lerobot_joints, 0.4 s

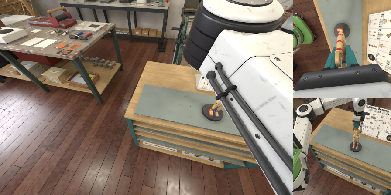R joints -17 97 87 77 -96 -95 44, 833 -224 1163, 1 0 -100, 97 -24 1, 25. Torso joints 507. Base. Camera 518 194 1421, 62 -1 -79, -1 -100 0
{"j1.pos": -17.3, "j2.pos": 97.1, "j3.pos": 86.6, "j4.pos": 77.0, "j5.pos": -95.9, "j6.pos": -94.7, "j7.pos": 44.0, "grip.pos": 26, "t1.pos": 506.8, "forward.pos": 0.0, "left.pos": 0.0, "turn_left.pos": 0.0}

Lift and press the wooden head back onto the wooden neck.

{"j1.pos": -17.1, "j2.pos": 98.1, "j3.pos": 85.5, "j4.pos": 76.5, "j5.pos": -96.5, "j6.pos": -96.0, "j7.pos": 44.2, "grip.pos": 0, "t1.pos": 506.8, "forward.pos": -0.1, "left.pos": 0.0, "turn_left.pos": 0.0}
